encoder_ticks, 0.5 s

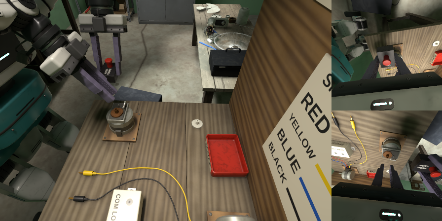R joints 128 11 -101 113 -89 74 -86, 433 29 168, 52 7 -85, -14 99 0, 20. L joints -47 125 65 119 125 -70 -26, 381 145 160, 5 -36 -93, 99 13 0, 50. Torso joints 268. Base. Camera 664 -322 516, -14 67 -73, 98 19 -1
3502,2176,893,3331,1033,2890,1074,20,1517,3473,2784,3403,3472,1256,1755,50,268,0,0,2048

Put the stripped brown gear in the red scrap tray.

3475,2168,865,3354,986,2870,1113,20,1517,3474,2784,3403,3472,1256,1755,40,268,0,0,2048
